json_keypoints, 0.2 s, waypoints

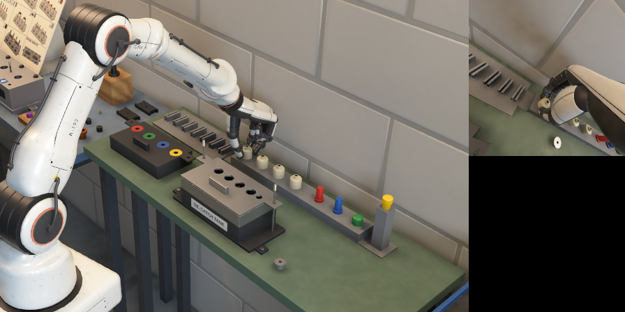R 754 -27 53, 0 0 -100, 98 -22 0, 21, tips 21 46 176, 34 88 178, 9 88 177, -14 58 82, -30 58 74. Base. Camera -578 -896 1059, 69 47 -54, 57 -82 2
{"arm": {"points": [754.3, -27.4, 172.6, 734.4, -22.5, 52.6, 774.5, -31.4, 52.6], "thumb": [21.3, 45.6, 176.3], "index": [33.7, 87.7, 177.9], "middle": [9.3, 88.2, 177.5], "ring": [-13.8, 57.9, 82.3], "little": [-30.4, 58.0, 74.3]}, "base": [0.0, 0.0, 0.000]}

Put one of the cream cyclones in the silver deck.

{"arm": {"points": [753.9, -27.3, 183.6, 741.1, -23.9, 63.6, 767.0, -29.7, 63.6], "thumb": [22.3, 59.1, 172.6], "index": [32.6, 80.9, 176.1], "middle": [8.9, 81.4, 175.0], "ring": [-14.8, 59.9, 80.3], "little": [-30.2, 58.6, 72.8]}}
